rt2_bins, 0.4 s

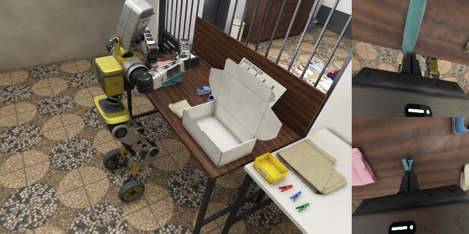R 495 109 902, 0 4 -100, -2 -100 -4, 2. L 257 114 902, 0 4 -100, -3 -100 -4, 2. Base. Camera -437 -1236 1824, 44 63 -64, 86 -51 8

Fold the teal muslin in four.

0 128 112 113 146 128 128 255 127 112 113 146 126 128 255 128 128 128
